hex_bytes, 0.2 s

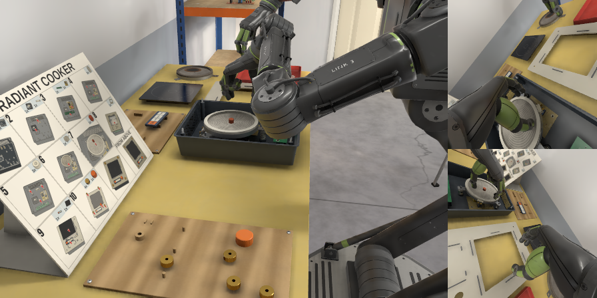R 97 345 1313, 0 100 1, -87 0 -49, 53, tips 15 16 124, 23 84 126, 6 84 125, -10 40 65, -22 40 58. L 48 404 1053, 0 100 -1, 81 0 -59, 62, tips 15 -9 125, 24 -86 126, 6 -85 125, -10 -40 66, -22 -39 59. Base. Camera 506, 0 47 88, 100 0 0

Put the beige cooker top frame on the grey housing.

7508728B080C81591A5B98007A78048068188008008188078007FB8187FF8008198D87DF7F480280C9B966E7FE7EA7FF800800800800811800800800800800800800800800800
